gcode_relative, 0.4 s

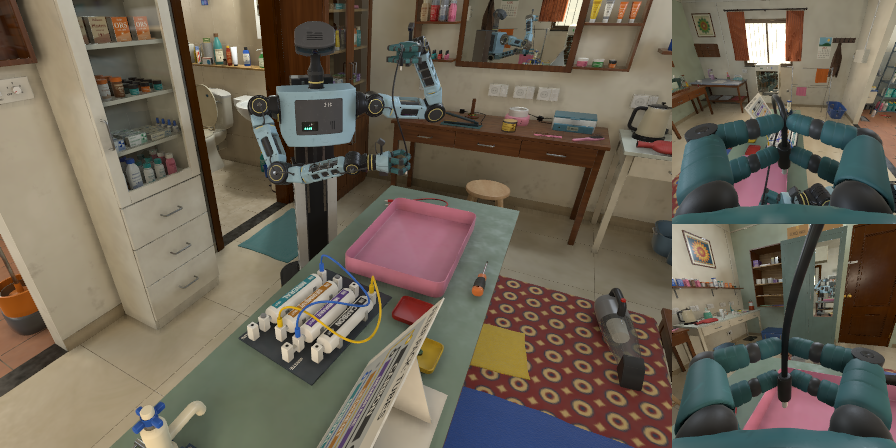R 436 294 267, 34 94 8, 94 -34 -5, 2, tips 19 -8 110, 19 10 110, -19 12 109, -19 -11 108. L 353 250 614, 81 -58 -4, -58 -81 0, 1, tips 19 9 109, 19 -8 108, -19 -11 108, -19 13 108. Base. Camera 1709 -232 764, -86 16 -49, 19 98 -1

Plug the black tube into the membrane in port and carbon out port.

T1 G91 G1 X0.0 Y0.0 Z0.0 A0.0 B0.0 C0.0 S21.0
T1 M100 (thumb) 0.0 -16.1 2.5
T1 M100 (index) 0.0 16.7 4.0
T1 M100 (middle) 0.0 14.1 3.2
T1 M100 (ring) 0.0 -14.3 4.0
T2 G91 G1 X0.0 Y0.0 Z0.0 A0.0 B0.0 C0.0 S0.0
